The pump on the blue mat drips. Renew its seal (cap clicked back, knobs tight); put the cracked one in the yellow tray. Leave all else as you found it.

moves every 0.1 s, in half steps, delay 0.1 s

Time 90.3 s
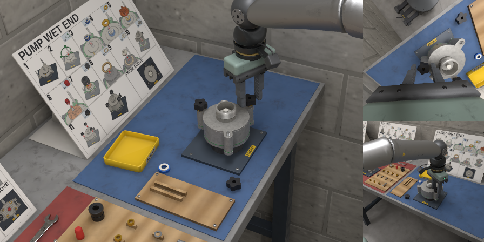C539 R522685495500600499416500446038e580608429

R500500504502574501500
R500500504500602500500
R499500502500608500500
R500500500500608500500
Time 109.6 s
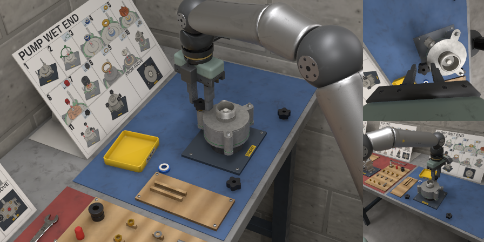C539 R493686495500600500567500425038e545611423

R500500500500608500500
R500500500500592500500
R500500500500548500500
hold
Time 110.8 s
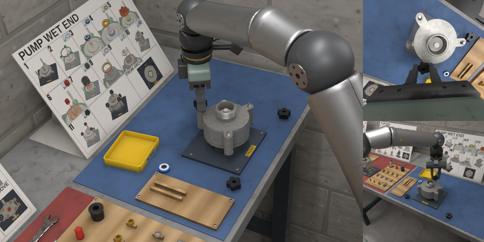C539 R493686495500600500510500400029e541612420

R500500504499400502500
R501500503499398502500
R501500503500396500500
R501500503500396500500e521502515
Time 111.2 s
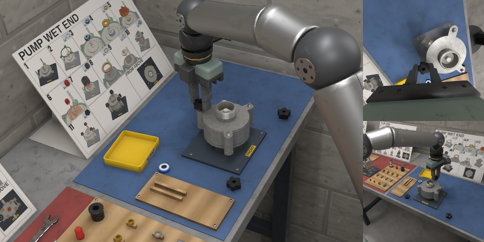C539 R493686495500600500575500434029e544611422

R501500503499398502500
R501500503499400502500
R502500501500400500500
R502500501500398500500
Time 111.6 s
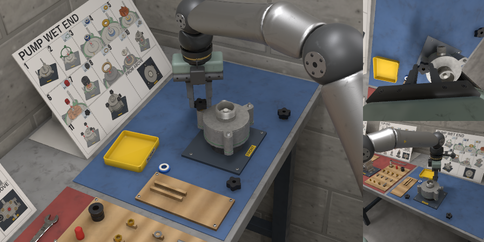C539 R493686495500600500600500507029e548612425

R504500502499398502500
R504500502499400502500
R504500502500400500500
R504500502500400500500
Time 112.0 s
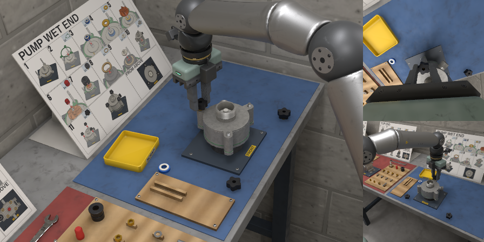C539 R493686495500600500566500575029e551612428

R505500503499398502500
R505500503499398502500e524504519
R505500503500400500500
R504500504500400500500
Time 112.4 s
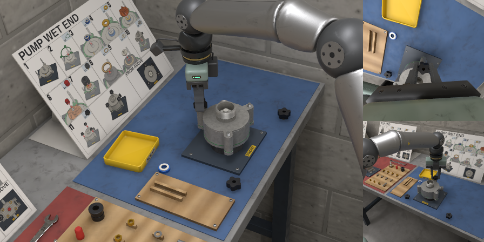C539 R492686495500600500494500600029e555613431

R504500504500400500500
R504500504500400500500
R504500504500398500500
R504500506500398500500
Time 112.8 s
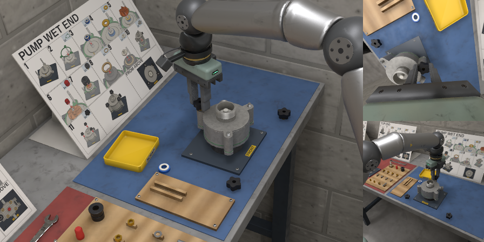C539 R493685495500600500426500567029e558614434

R504500506500400500500e520514522
R504500506500400500500
R504500506500400500500
R504500506500400500500
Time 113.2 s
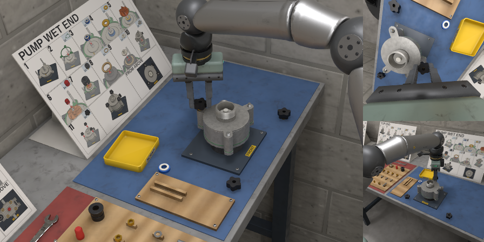C539 R493685494500600499400500495029e562617438

R504500506500398500500
R501500507499414502500
R501500507499456502500
R501500507502488501500
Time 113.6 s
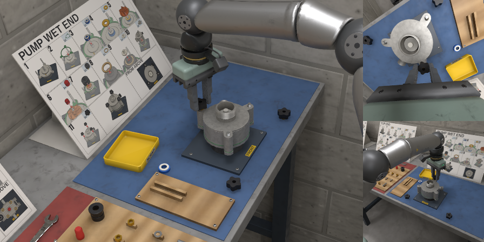C539 R493685495501600499425500434029e565619441

hold
hold
R500500500500500500500
hold
hold
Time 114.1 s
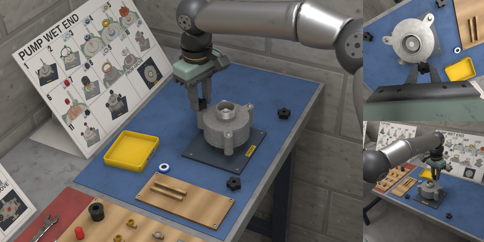C539 R493685495501600499427500432029e565619442

hold
R499500502500500500510
R499500502500500500509
hold
hold
